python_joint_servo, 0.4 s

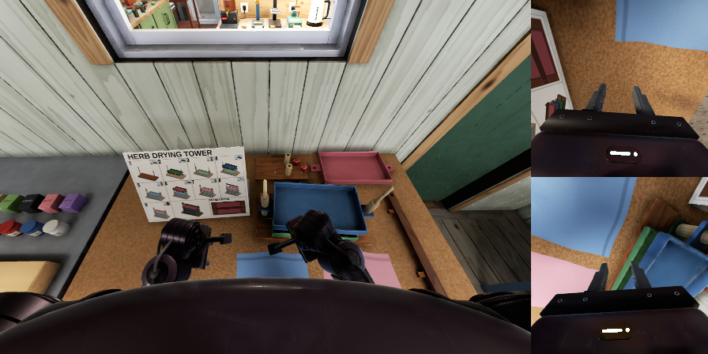R joints -24 15 -27 139 -15 -104 109, 278 -104 141, 14 -2 -99, 89 43 12, 41. L joints -38 11 -12 140 6 -99 101, 256 187 111, 3 0 -100, -100 0 -3, 48. Torso joints 816. Base. Head 0 54. Camera 124 1 717, 58 0 -81, 0 -100 0
right.servo_j([-0.427, 0.261, -0.473, 2.420, -0.256, -1.822, 1.906])
right.gripper.move(0.041)
left.servo_j([-0.665, 0.198, -0.204, 2.447, 0.099, -1.726, 1.758])
left.gripper.move(0.048)
torso.move(0.816)
base.move(0.000, 0.000, 0.000)
head.move(-0.001, 0.951)

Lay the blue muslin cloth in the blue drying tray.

right.servo_j([-0.466, 0.245, -0.450, 2.403, -0.170, -1.834, 2.022])
left.servo_j([-0.569, 0.271, -0.356, 2.420, 0.065, -1.783, 1.953])
